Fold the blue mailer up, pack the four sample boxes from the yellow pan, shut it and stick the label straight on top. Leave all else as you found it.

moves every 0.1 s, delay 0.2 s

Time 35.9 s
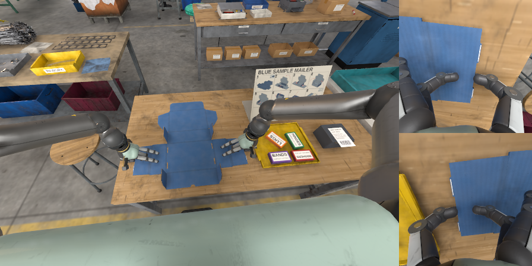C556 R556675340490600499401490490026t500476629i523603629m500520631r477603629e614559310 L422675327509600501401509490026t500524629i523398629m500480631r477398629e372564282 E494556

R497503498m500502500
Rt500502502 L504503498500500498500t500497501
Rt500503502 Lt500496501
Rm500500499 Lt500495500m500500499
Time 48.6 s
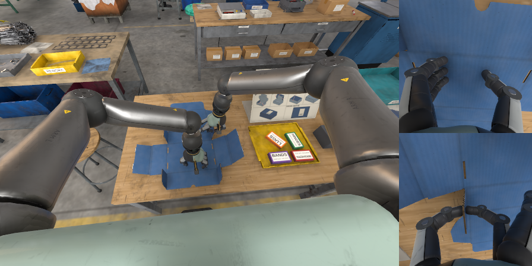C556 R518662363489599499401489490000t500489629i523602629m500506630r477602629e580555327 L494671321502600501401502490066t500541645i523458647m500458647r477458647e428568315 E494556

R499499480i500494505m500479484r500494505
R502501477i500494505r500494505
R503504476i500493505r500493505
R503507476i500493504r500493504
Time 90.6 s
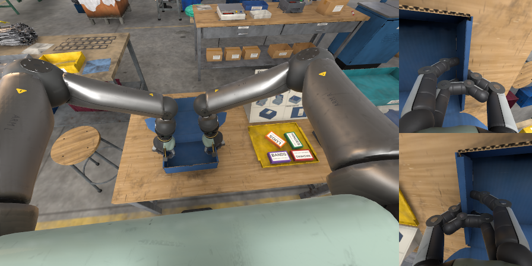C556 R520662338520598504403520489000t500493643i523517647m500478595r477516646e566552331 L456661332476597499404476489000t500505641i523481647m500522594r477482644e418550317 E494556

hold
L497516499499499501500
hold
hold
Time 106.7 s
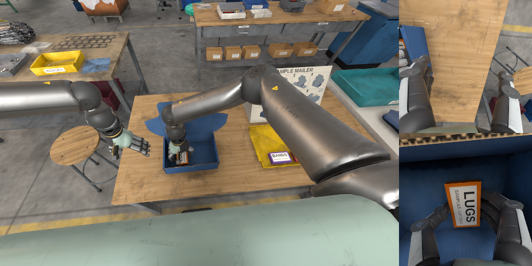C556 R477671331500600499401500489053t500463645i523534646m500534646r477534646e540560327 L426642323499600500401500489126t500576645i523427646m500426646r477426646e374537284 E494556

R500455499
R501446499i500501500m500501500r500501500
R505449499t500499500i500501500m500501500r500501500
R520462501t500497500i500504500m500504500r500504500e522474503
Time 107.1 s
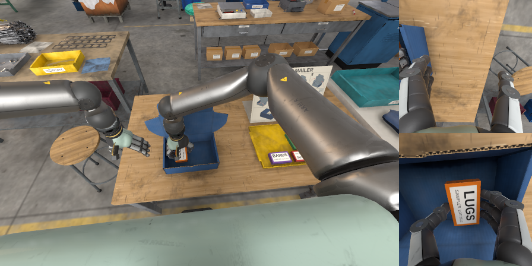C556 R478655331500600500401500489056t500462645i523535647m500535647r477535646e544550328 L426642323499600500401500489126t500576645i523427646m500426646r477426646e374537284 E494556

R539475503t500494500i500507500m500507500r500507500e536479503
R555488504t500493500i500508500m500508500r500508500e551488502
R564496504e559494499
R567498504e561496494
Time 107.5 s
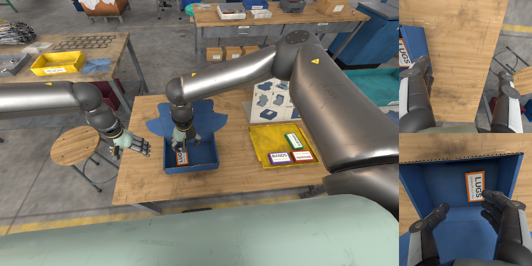C556 R493644332500600500401500489066t500458645i523541647m500541647r477541647e560542329 L426643323500600500401500489126t500576645i523427646m500426646r477426646e375538284 E494556

R567498503e560494489
R566499503
R566498504500499500500
R567499504
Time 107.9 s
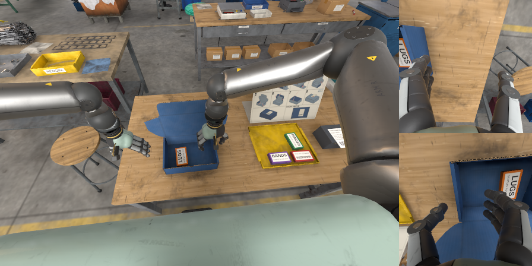C556 R522644335500600500401500489072t500455645i523544647m500544647r477544647e587540324 L425643323499600500401500489126t500576645i523427646m500426646r477426646e374538284 E494556

R568500506e551498471
R566503507500499499500e545499470
R565505509e541503469
R565507511e536504469
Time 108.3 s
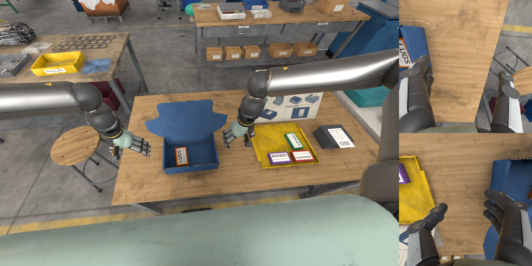C556 R551644337499600500401499487072t500455645i523544647m500544647r477544647e611539311 L425643323499600500401499489126t500576645i523427646m500426646r477426646e373538284 E494556

R564508512500499499500
R564509513
R563509512500499499500e523514474
R564509512
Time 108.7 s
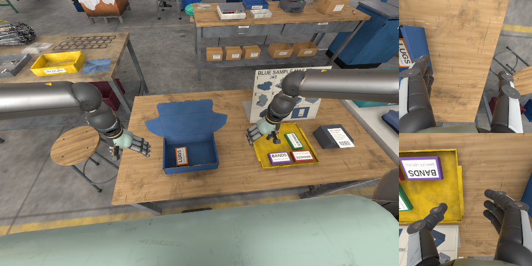C556 R580648343500600500401500486072t500455645i523544647m500544647r477544647e626542297 L425643323499600500401499489126t500576645i523427646m500426646r477426646e373538284 E494556

R564509512500499499500
R565509513
R563508513500499500500
R564508512
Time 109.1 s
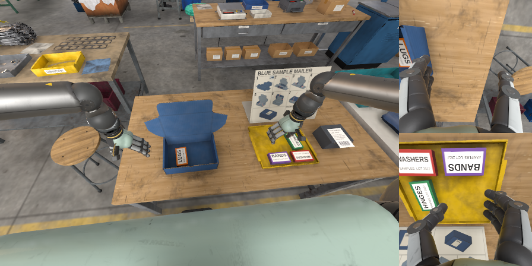C556 R608653349500600500401500485072t500455645i523544647m500544647r477544647e633547288 L425643323499600500401499489126t500576645i523427646m500426646r477426646e373538284 E494556

R560508511501499499500
R537505506
R511500502
hold
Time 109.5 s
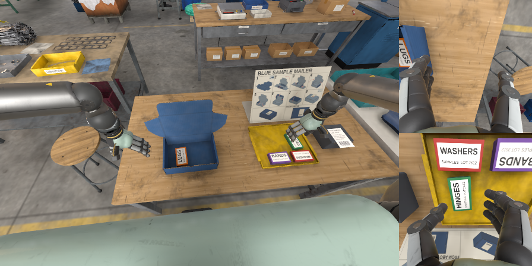C556 R632656354499600500401499483072t500455645i523544647m500544647r477544647e632549287 L425643323499600500401499489126t500576645i523427646m500426646r477426646e373538284 E494556

hold
hold
hold
R498499499
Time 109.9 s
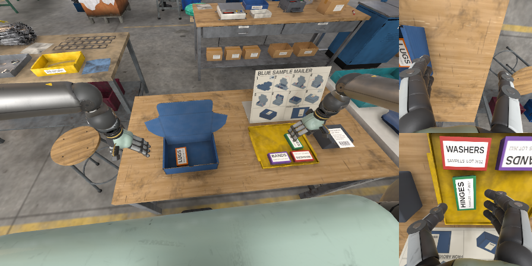C556 R632656354500600500401500483072t500455645i523544647m500544647r477544647e633549288 L425643323499600500401499489126t500576645i523427646m500426646r477426646e373538284 E494556

hold
hold
hold
R499517499
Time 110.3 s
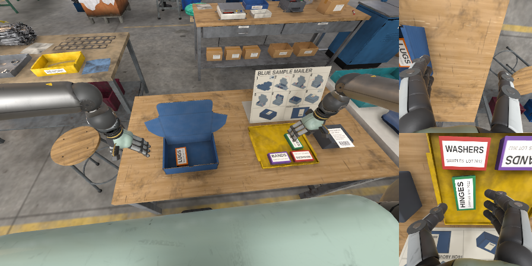C556 R632656354500600500401500484072t500455645i523544647m500544647r477544647e633549288 L425643323499600500401499489126t500576645i523427646m500426646r477426646e373538284 E494556

R499534499
R499535499
R499526499
R499514499
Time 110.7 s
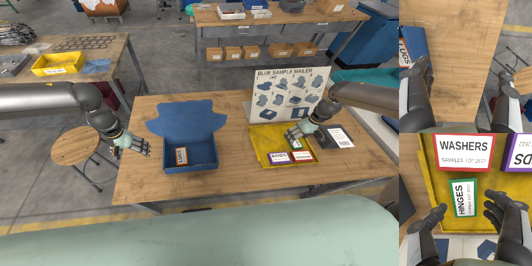C556 R631667354500600500401500484072t500455645i523544647m500544647r477544647e630554291 L425643323499600500401499489126t500576645i523427646m500426646r477426646e373538284 E494556

hold
hold
hold
hold
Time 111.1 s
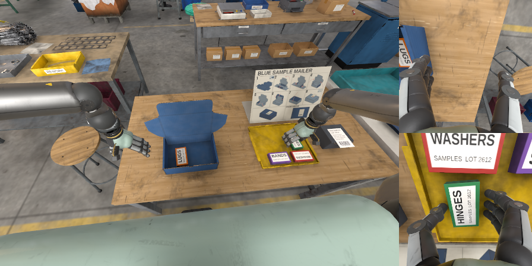C556 R631671354500600500401500484072t500455645i523544647m500544647r477544647e630556292 L425643323499600500401499489126t500576645i523427646m500426646r477426646e373538284 E494556

hold
R500498499
R500498499
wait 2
R499500499t500504500i500497500m500496500r500496500
Rt500505500i500495500m500495500r500495500
R500500499t500505500m500495500r500495500
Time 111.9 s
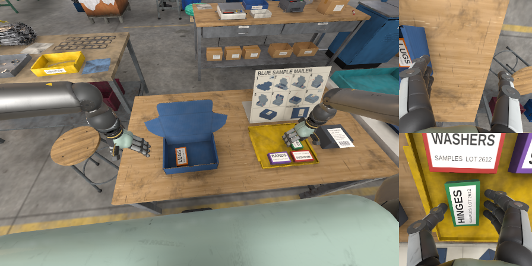C556 R631671354500600500401500484071t500455645i523544647m500543647r477543647e630556292 L425643323499600500401499489126t500576645i523427646m500426646r477426646e373538284 E494556

Rt500505500i500495500m500495500r500495500
Rt500505500i500495500m500495500r500495500
Rt500505500i500495500m500495500r500495500
Rt500501500i500495500m500495500r500495500
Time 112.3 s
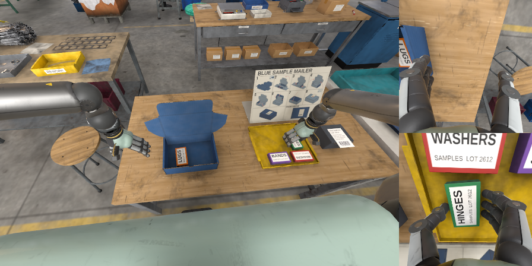C556 R632672354500600500401500484059t500460645i523538647m500537647r477537647e629556292 L425643323499600500401499489126t500576645i523427646m500426646r477426646e373538284 E494556

R499499499t500499500i500495500m500495500r500495500
Rt500501500i500499500m500499500r500499500
Rt500509499i500498500m500498500r500498500
Rt500516497i500496499m500496499r500496499
Rt500519496i500493499m500493499r500493499
Ri500492498m500492498
Rt500517496i500490498m500490498r500490498
hold
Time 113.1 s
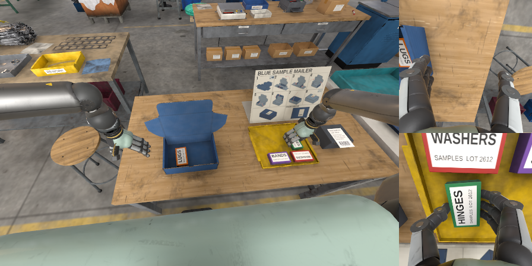C556 R632672354500600500401500484053t500463645i523534646m500534646r477534646e629556292 L425643323499600500401499489126t500576645i523427646m500426646r477426646e373538284 E494556

hold
R497477498
R494456498
R489451497
R483456495
R469467493499501500500
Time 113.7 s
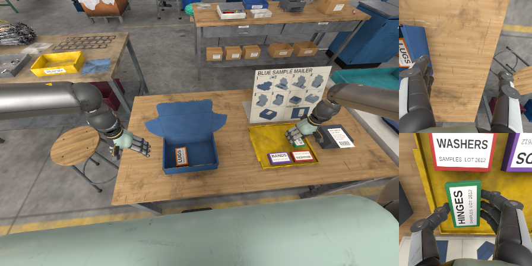C556 R630660353500600501401500484053t500463645i523534646m500534646r477534646e633551287 L425643323499600500401499489126t500576645i523427646m500426646r477426646e373538284 E494556

R455479490e499491501
R445488489500501500500e496493506
R439491487
R438492486
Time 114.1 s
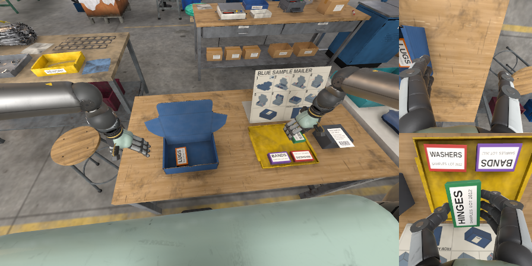C556 R615648350500600500401500484053t500463645i523534646m500534646r477534646e634546286 L425643323499600500401499489126t500576645i523427646m500426646r477426646e373538284 E494556

R438493486500501501500
R438493487e483494524
R439493487
R439493487500501500500
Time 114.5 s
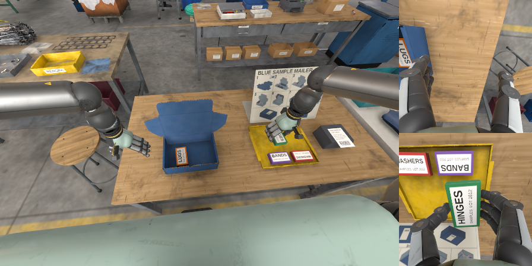C556 R588645345500600500401500486053t500463645i523534646m500534646r477534646e629545293 L425642323499600500401499489126t500576645i523427646m500426646r477426646e373538284 E494556

R439494486
R439494487500501501500
R440495489e461497533
R439497491e455495534
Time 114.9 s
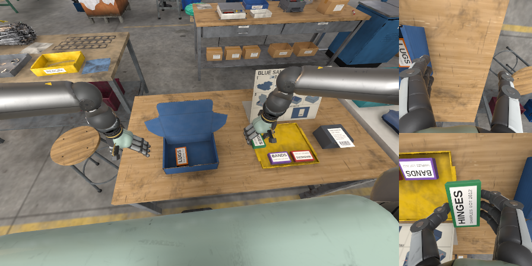C556 R561643339501600500401501487053t500463645i523534646m500534646r477534646e617544307 L425643323499600500401499489126t500576645i523427646m500426646r477426646e374538284 E494556

R439498493500501500500e451497532
R438501494e445493530
R438502495e441494526
R438501496500501501500e442500520
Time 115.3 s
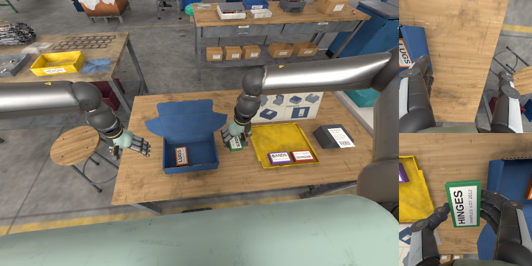C556 R533642336501600500401501488053t500463645i523534646m500534646r477534646e595541321 L425642323499600500401499489126t500576645i523427646m500426646r477426646e374537284 E494556

R440504495e445507516
R450510496e452512511
R463517496e460513506
R482514497e478511502
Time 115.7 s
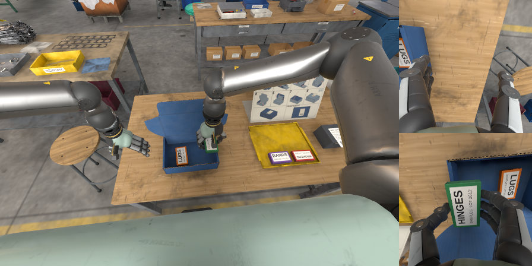C556 R507645334500600499401500489053t500463645i523534646m500534646r477534646e571544328 L426643323499600501401500489126t500576645i523427646m500426646r477426646e374538284 E494556

R495503499
hold
hold
hold
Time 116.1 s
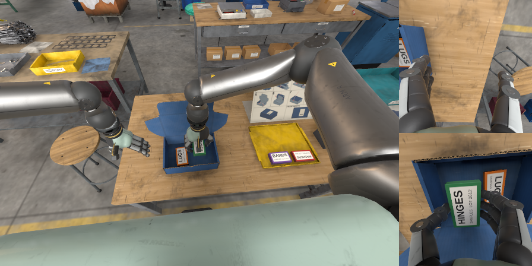C556 R499648334500600499401500489053t500463645i523534646m500534646r477534646e566545329 L426642323499600500401500489126t500576645i523427646m500426646r477426646e374537284 E494556

hold
hold
R502499499
R503499499
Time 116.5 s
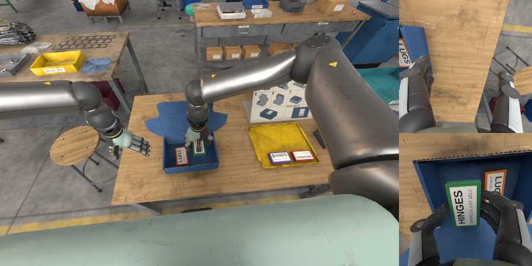C556 R499648334500600500401500489053t500463645i523534646m500534646r477534646e566545329 L425642323499600500401500489126t500576645i523427646m500426646r477426646e374538284 E494556

hold
hold
hold
R501517499
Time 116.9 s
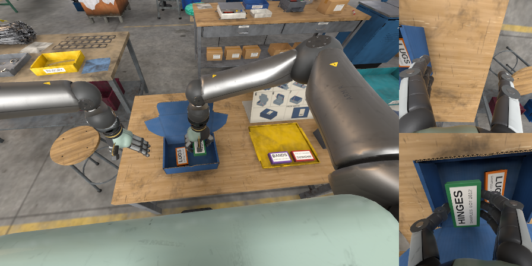C556 R500648334500600500401500489053t500463645i523534646m500534646r477534646e566545329 L425642323499600500401499489126t500576645i523427646m500426646r477426646e374538284 E494556

R501536499
R501543499
R501540499
R501530498
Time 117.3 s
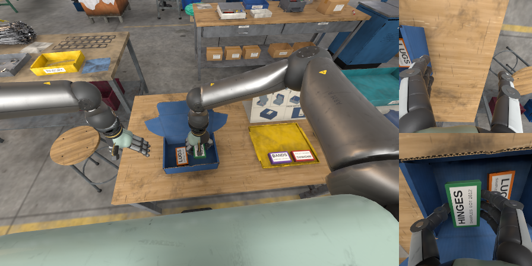C556 R500661334500600499401500489053t500463645i523534646m500534646r477534646e564554329 L425642323499600500401499489126t500576645i523427646m500426646r477426646e374538284 E494556

R502519498
R501508499
hold
hold
